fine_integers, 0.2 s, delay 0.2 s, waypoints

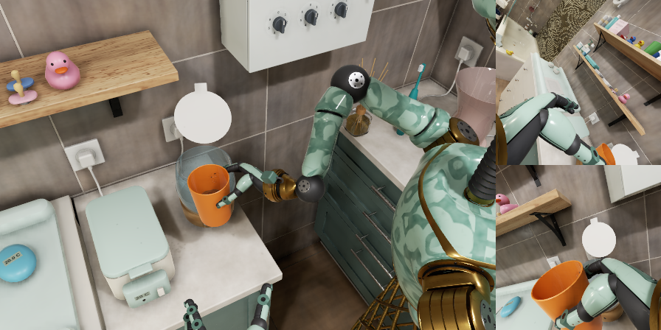R 502 -15 242, 77 47 -43, 51 -86 -3, 69, tips 11 0 105, 18 82 106, 4 79 106. L 362 282 402, 41 -91 -3, -88 -40 26, 81, tips 13 10 103, 18 -89 104, 3 -89 105. Camera 264 493 872, 23 -67 -71, -95 -31 0
50241,-1472,24195,-23478,-6115,-14641,6871,1116,-48,10500,1791,8227,10639,354,7939,10555,36202,28194,40235,15972,-7589,13078,8060,1268,1026,10333,1784,-8897,10429,343,-8945,10527

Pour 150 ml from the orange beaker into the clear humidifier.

50235,-1487,24243,-23475,-6096,-14628,5458,1359,1989,10534,1763,7194,10855,377,7120,10520,36155,28339,40215,15964,-7585,13089,8060,1268,1026,10333,1784,-8897,10429,343,-8945,10527
